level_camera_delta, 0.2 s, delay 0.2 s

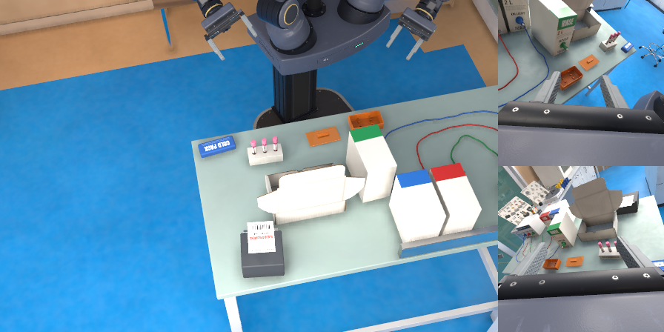R -117 1337 1368, 52 28 -81, -84 34 -42, 110. L 388 1428 1405, -60 46 -66, -80 -25 55, 63. Base. Camera 1659, -5 82 57, 100 6 0

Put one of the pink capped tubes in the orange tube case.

R500500500 L449572493513498466469
